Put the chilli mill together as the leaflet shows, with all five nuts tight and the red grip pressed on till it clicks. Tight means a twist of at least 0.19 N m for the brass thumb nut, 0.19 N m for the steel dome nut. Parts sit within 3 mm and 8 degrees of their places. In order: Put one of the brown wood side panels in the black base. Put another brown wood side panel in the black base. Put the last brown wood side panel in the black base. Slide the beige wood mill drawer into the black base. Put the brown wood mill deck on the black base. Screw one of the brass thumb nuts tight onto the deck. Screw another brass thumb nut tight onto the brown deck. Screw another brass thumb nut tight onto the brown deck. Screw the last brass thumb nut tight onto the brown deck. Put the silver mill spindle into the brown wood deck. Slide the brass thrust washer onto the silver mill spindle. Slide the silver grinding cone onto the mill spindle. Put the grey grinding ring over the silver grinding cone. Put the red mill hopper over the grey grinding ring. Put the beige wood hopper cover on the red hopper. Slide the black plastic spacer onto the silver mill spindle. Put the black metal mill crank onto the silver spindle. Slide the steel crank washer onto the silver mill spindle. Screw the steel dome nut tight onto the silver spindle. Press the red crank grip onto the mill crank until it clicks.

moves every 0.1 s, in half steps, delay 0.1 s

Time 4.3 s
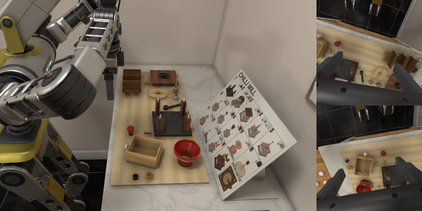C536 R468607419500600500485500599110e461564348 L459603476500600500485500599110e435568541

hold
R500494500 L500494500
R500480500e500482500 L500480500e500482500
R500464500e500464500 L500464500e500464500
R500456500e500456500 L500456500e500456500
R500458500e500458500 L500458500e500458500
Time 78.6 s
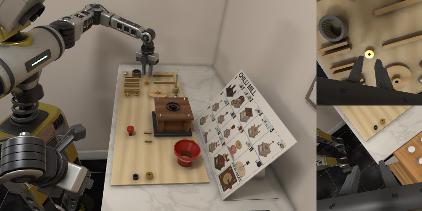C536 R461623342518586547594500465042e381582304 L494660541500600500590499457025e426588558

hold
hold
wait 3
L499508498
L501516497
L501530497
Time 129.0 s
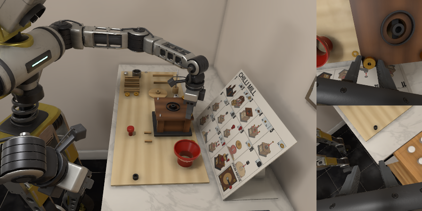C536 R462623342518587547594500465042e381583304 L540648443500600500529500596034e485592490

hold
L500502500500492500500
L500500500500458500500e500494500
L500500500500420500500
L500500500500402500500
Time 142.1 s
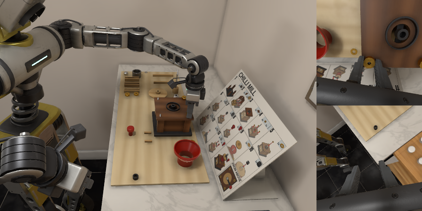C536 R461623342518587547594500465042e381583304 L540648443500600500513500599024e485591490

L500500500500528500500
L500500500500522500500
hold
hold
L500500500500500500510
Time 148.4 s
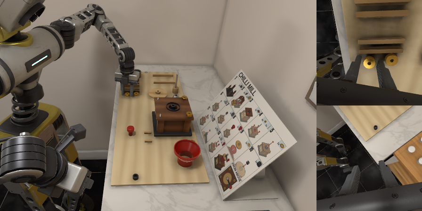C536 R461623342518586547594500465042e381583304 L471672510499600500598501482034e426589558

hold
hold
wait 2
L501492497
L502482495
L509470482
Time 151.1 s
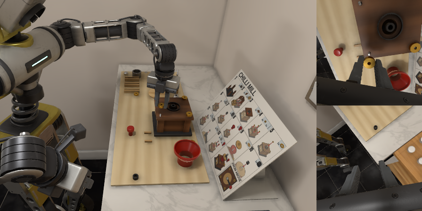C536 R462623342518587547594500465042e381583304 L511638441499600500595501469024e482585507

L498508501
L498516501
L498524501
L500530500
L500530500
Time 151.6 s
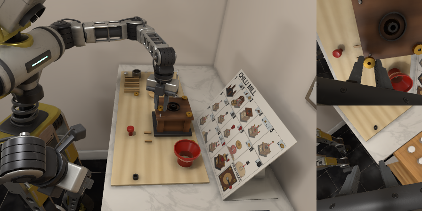C536 R461623342518587547594500465042e381583304 L511642441499600499595501469024e482586507

L500524500
L500518500
L500514500
L498510501
L498506501502508499500
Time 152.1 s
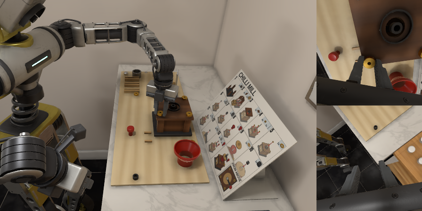C536 R461623342518586547594500465042e381583304 L511647441499600499595501469024e482589507

L498502501503546501500
L498502501501586502500
L498502501501604502500
L500502500501606502500
L500502500501606502500
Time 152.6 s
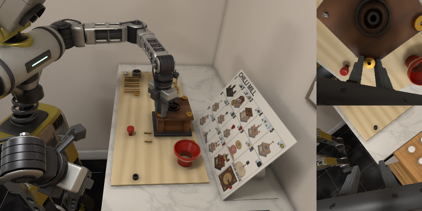C536 R461623342518586547594500465042e381583304 L511648441500600500557501418024e483589507

L500502500500606500500
L500502500500608500500e500496500
L500502500500608500500
L500502500500606500500
L499502498500606500500
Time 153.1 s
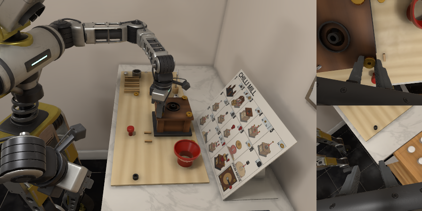C536 R461623342518586547594500465042e381582304 L511648441500600501461500408024e483589507

L499502498500608500500
L499502498500608500500
L499502498500606500500
L499502498500606500500e501492502
L499502498500608500500
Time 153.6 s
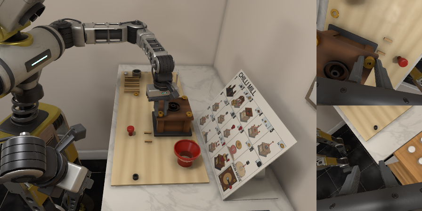C536 R461623342518587547594500465042e381582304 L511648441500600500401501484024e483590507

L497502499500608500500
L497502499500606500500
L497502499500606500500
L497502499500608500500
L497502499500608500500
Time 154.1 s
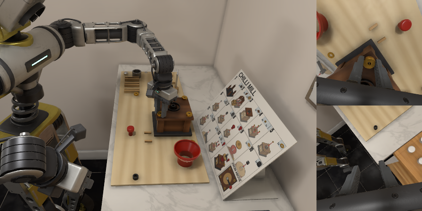C536 R462623342518587547594500465042e381582304 L511648441501600500427501568024e482589507

L497502499500606500500
L496504500500606500500
L496504500501608502500
L496504500501608502500
L496504502501606502500e502494499
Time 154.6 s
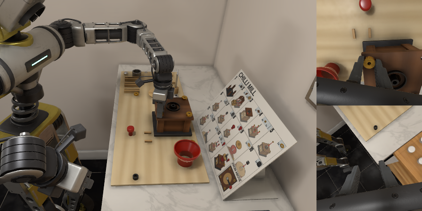C536 R462623342518587547594500465042e381582304 L511648441501600499530501595024e482590508

L496504502501600502500
L496504502501562502500
L496504502501522502500
hold
hold
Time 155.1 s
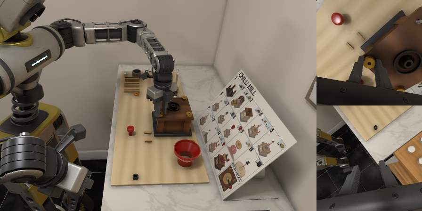C536 R461623342518586547594500465042e381583304 L511648441500600499577501563024e482589508

L496504502501498502510
hold
L500500500
hold
L500498500500492500500
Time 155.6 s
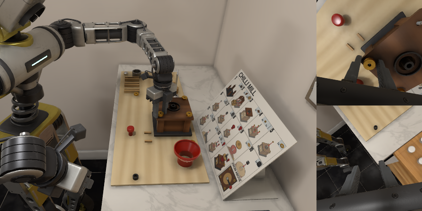C536 R461623342518587547594500465042e381583304 L511648441499600499577501563034e482589508

L500500500500456500500
L502500499500416500500
L502500499500400500500
L500500500501396502500
L500500500501396502500
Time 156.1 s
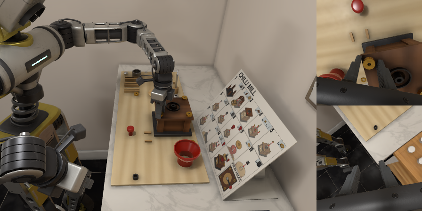C536 R461623342518587547594500465042e381583304 L511648441500600499526501597034e482589508

L500500500500396500500
L499500498500396500500
L500500500500396500500e502492499
L502500499500396500500
L500498500500396500500
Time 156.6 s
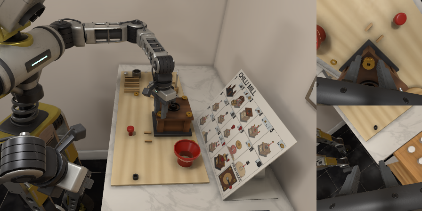C536 R462623342518587547594500465042e381583304 L511648441500600499433500574034e482589507

L500500500501396502500
L500500500501394502500
L500500500500394500500
L500500500500396500500
L500500500500396500500
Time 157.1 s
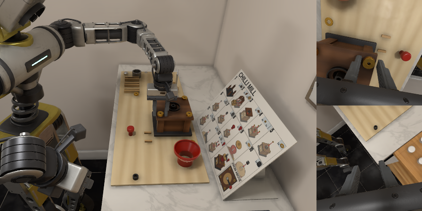C536 R461623342518587547594500465042e381583304 L511648441500600500400499494034e482589507

L500500500500396500500
L500500500500396500500e502494499
L500500500500396500500
L500500500500396500500
L500502500501396502500
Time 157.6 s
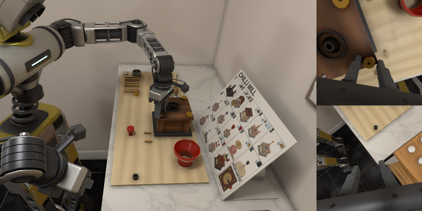C536 R461623342518587547594500465042e381583304 L511648441500600499450499413034e482589507

L500500500501396502500
L500500500500396500500
L500500500500396500500
L500500500500396500500
L500500500500396500500e501492502
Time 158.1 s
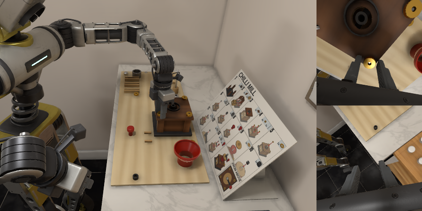C536 R461623342518586547594500465042e381583304 L511648441500600499545499411034e482590507

L500500500501402502500
L500498500501440502500
L500500500500480500500
hold
L500502500500500500500
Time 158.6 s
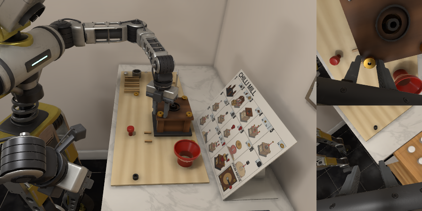C536 R462623342518587547594500465042e381582304 L511648441500600499591500458034e482589507

L500502500500500500478
hold
L498500501
hold
L498500501500508500500
L498500501500546500500
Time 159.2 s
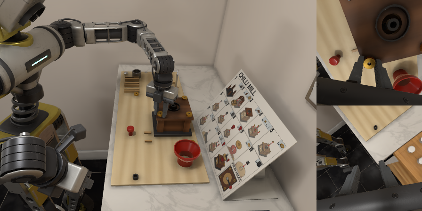C536 R462623342518587547594500465042e381582304 L511648441500600499591500458024e482589507

L498500501500588500500
L498500501500608500500
L498500501500610500500
L498500501500610500500
L500500500499612498500
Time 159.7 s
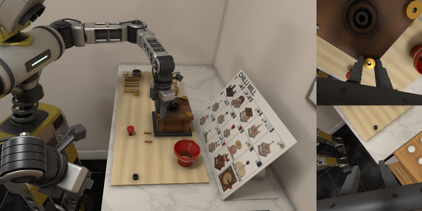C536 R462623342518586547594500465042e381582304 L511648441499600499537500407024e482589507

L500500500499612498500
L500498500499610498500
L500498500500610500500e502492499
L499498498500610500500
L499498498499610498500
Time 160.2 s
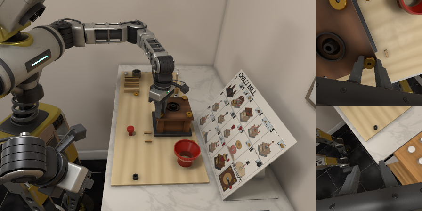C536 R462623342518587547594500465042e381583304 L511648441500600500438499421024e482589507

L499498498499610498500
L497498499500610500500
L497498499500610500500
L497498499500610500500
L497498499500610500500
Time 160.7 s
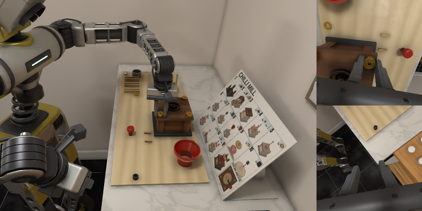C536 R462623342518587547594500465042e381583304 L511648441500600500401500514024e482589507

L497498499500610500500
L497498499500610500500
L497498499497610499500e502492499
L497498499497610499500
L497498499500610500500
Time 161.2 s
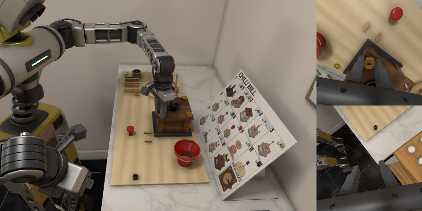C536 R462623342518587547594500465042e381583304 L511648441500600499462500592024e482589507

L497498499500610500500
L497498499500610500500
L497498499500604500500
L498498501500564500500
L498498501500522500500
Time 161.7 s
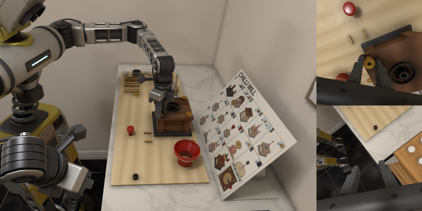C536 R462623342518587547594500465042e381583304 L511648441500600499552501586024e482589507

hold
hold
L498498501500500500510
hold
hold
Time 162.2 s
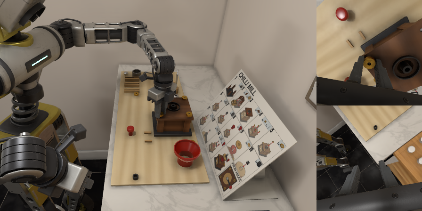C536 R462623342518587547594500465042e381583304 L511648441500600499567501574025e482590507

hold
L500500500500490500500
L500500500500452500500
L500500500500412500500
L500500500500394500500
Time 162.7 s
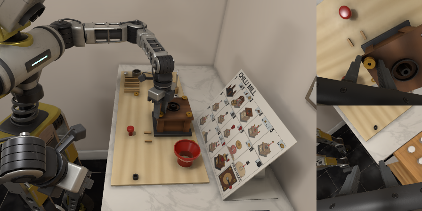C536 R461623342518587547594500465042e381583304 L511648441500600499555501584034e482590507

L500500500501392502500e502492499
L500500500501390502500
L500500500500390500500
L500502500500390500500
L500500500500390500500
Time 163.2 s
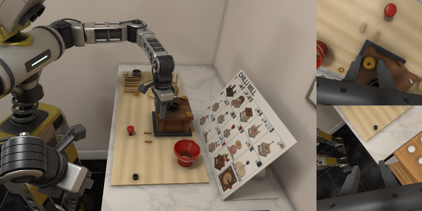C536 R461623342518586547594500465042e381583304 L511648441500600499457500590034e482589507

L500500500500390500500
L500500500500390500500
L500500500500390500500
L500500500500390500500
L500500500498390501500e501492502
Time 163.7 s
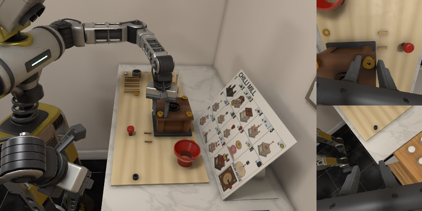C536 R461623342518587547594500465042e381583304 L511648441500600500400500508034e482590507

L500500500498390501500
L500498500501392502500
L500500500501392502500
L500500500500390500500
L500500500500390500500
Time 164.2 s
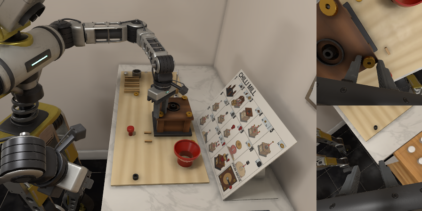C536 R461623342518587547594500465042e381582304 L511648441500600499434499425034e482589507

L500500500501390502500
L500500500501390502500
L500500500500390500500
L500500500500390500500
L500500500500390500500e502492499
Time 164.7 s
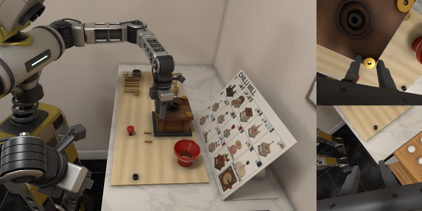C536 R461623342518586547594500465042e381582304 L511648441500600499542499409034e482590507

L500500500501398502500
L500500500501438502500
L500502500500478500500
L500500500
hold
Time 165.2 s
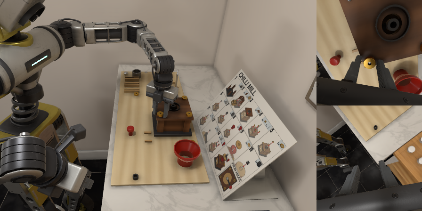C536 R461623342518587547594500465042e381582304 L511648441500600499591500458034e482589507

L500500500500500500478
hold
hold
hold
L498500501500508500500
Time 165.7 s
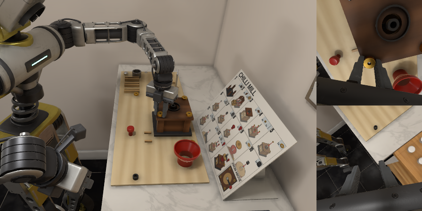C536 R461623342518586547594500465042e381582304 L511648441500600499591500458023e482589507

L498500501500548500500
L498500501500588500500
L498500501500606500500
L500500500500610500500
L500500500500612500500
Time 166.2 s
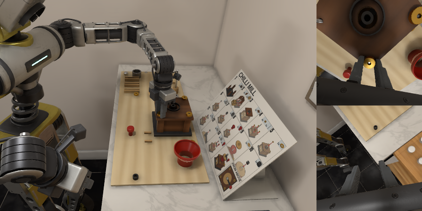C536 R462623342518586547594500465042e381582304 L511648441500600499547500412023e482589507

L500500500499610498500
L500500500499610498500
L500500500499610498500
L500500500499610498500e502492499
L500500500500610500500
